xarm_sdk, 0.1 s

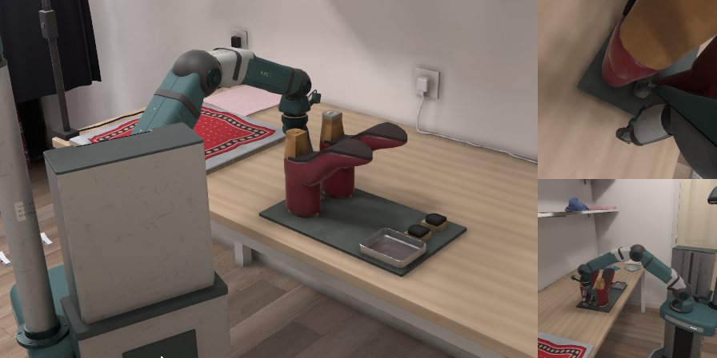R 347 -539 65, 58 8 -81, -81 -2 -58, 41, tips 15 42 124, 27 143 97, 4 53 125. Base. Camera -1163 276 852, 81 -40 -43, -46 -89 -4
arm.set_servo_cartesian([346.9, -539.0, 64.6, -144.2, 2.9, -86.5])
arm.set_gripper_position(363)
arm.move_thumb(15.1, 42.2, 124.1)
arm.move_index(26.9, 143.2, 96.6)
arm.move_middle(4.2, 53.1, 125.3)
base.move(0.0, 0.0, 0.0)

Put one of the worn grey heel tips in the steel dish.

arm.set_servo_cartesian([354.8, -534.8, 64.5, -144.2, 2.9, -85.5])
arm.set_gripper_position(360)
arm.move_thumb(15.2, 41.9, 124.4)
arm.move_index(26.9, 143.1, 96.7)
arm.move_middle(4.2, 53.7, 125.2)
base.move(0.2, 0.0, 0.0)
